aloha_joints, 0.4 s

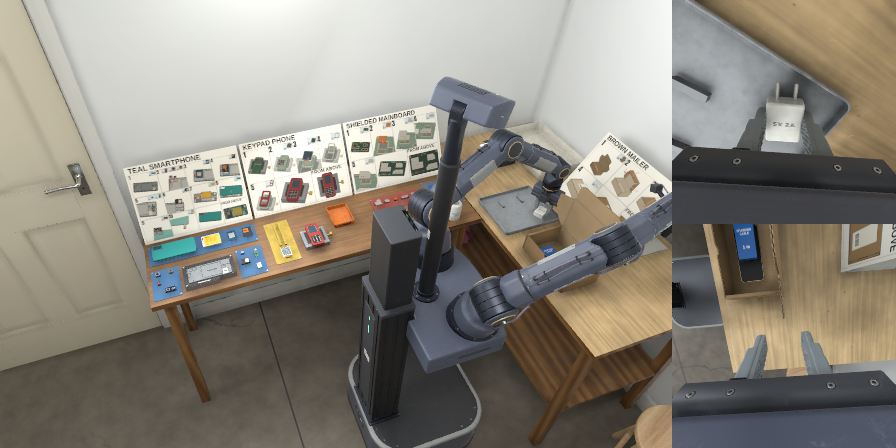R joints -1 47 18 46 -20 90 -76, 613 -159 292, 0 22 -98, 100 0 0, 40. L joints 3 63 -9 57 -14 58 27, 631 269 23, 0 0 -100, 45 -89 0, 39. Torso joints 524. Base. Camera -626 -873 1423, 23 68 -70, 94 -33 -1
[0.056, 1.108, -0.156, 0.986, -0.245, 1.020, 0.465, 0.35, -0.011, 0.813, 0.309, 0.807, -0.348, 1.574, -1.334, 0.36, 0.524, 0.000, 0.000, 0.000]

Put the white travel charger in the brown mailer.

[0.035, 0.903, -0.128, 1.163, -0.284, 1.052, 0.307, 0.27, -0.011, 0.813, 0.309, 0.808, -0.347, 1.573, -1.334, 0.36, 0.524, 0.000, 0.000, 0.000]
